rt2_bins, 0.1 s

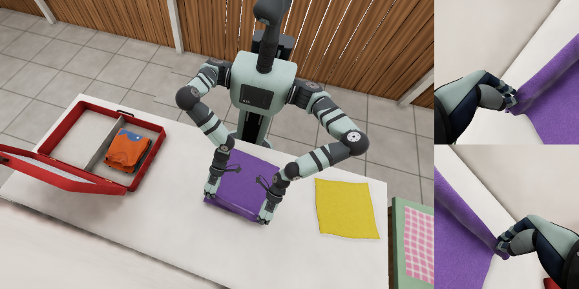R 560 -52 87, 22 -1 -98, 97 -8 22, 1, tips 13 28 105, 18 40 105, 4 42 106, -10 39 102. L 588 173 88, 23 -3 -97, -97 8 -23, 3, tips 14 -28 106, 21 -44 106, 5 -43 107, -11 -40 103. Base. Camera 828 67 1082, -46 -16 -87, -33 94 0

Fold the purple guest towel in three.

0 120 128 126 127 122 128 255 128 128 128 128 128 128 128 128 128 128 128 128 121 128 126 128 122 128 255 128 128 128 128 128 128 128 128 128 128 128 128 128 128 128
